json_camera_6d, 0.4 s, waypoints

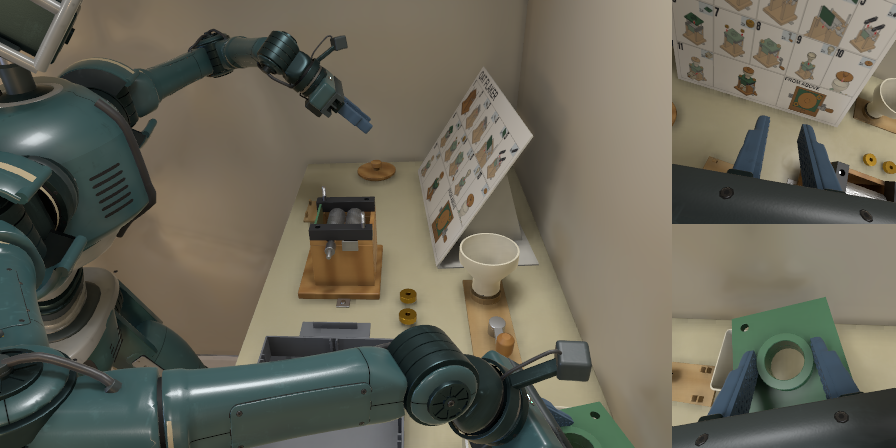R 234 218 515, 76 47 44, 18 51 -84, 51. L 55 -198 1030, 76 54 36, 4 52 -86, 29. Base. Camera 618, -8 -85 -52
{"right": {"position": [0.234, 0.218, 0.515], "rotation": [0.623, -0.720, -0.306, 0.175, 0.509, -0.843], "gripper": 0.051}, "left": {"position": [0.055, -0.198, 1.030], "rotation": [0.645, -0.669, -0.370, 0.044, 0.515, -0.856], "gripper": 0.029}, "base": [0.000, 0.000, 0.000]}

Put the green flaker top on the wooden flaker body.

{"right": {"position": [0.192, 0.072, 0.513], "rotation": [0.526, -0.843, -0.114, 0.516, 0.424, -0.744], "gripper": 0.042}, "left": {"position": [0.054, -0.198, 1.031], "rotation": [0.635, -0.675, -0.374, 0.044, 0.516, -0.855], "gripper": 0.029}, "base": [0.000, 0.000, 0.000]}
